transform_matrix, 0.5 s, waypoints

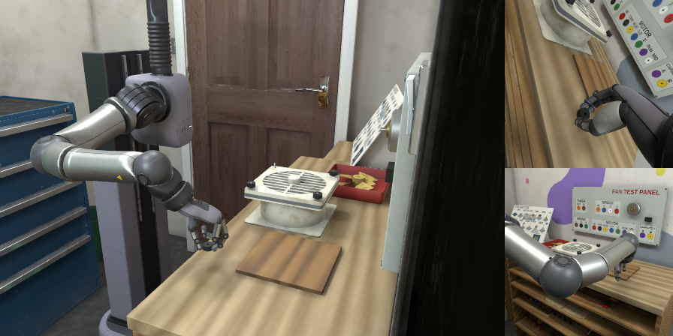R 419 -406 44, 0 0 -100, 87 49 0, 15, tips 13 26 104, 20 52 105, 5 53 105, -8 34 49. Base. Camera 777 -1035 463, -36 87 -33, 92 38 0
matrix: -0.495 0.869 0.001 0.419 0.869 0.495 0.000 -0.406 -0.001 0.001 -1.000 0.044; gripper: 0.015; thumb: 0.013 0.026 0.104; index: 0.020 0.052 0.105; middle: 0.005 0.053 0.105; ring: -0.008 0.034 0.049
base: 0.000 0.000 0.000

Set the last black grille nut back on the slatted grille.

matrix: -0.753 0.658 0.000 0.426 0.658 0.753 0.002 -0.374 0.001 0.002 -1.000 0.088; gripper: 0.000; thumb: 0.014 0.039 0.100; index: 0.019 0.046 0.103; middle: 0.005 0.046 0.103; ring: -0.008 0.036 0.046
